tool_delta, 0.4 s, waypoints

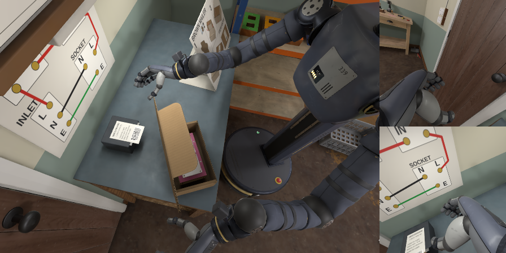R -138 568 443, -60 57 -56, -68 0 73, 62, tips 15 9 124, 21 85 126, 4 86 125, -12 86 121, -28 88 109. L -29 568 -30, -79 57 24, 29 0 96, 62, tips 15 -8 124, 21 -85 125, 4 -85 125, -13 -86 122, -28 -88 110. Base. Camera 751, 5 89 46, 100 -5 0

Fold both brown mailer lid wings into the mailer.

R501477500502501497501t500500500i500500500m500500500r500500500l500500500 L492528488503501498500i500500500m500500500r500500500l500500500 B500500500
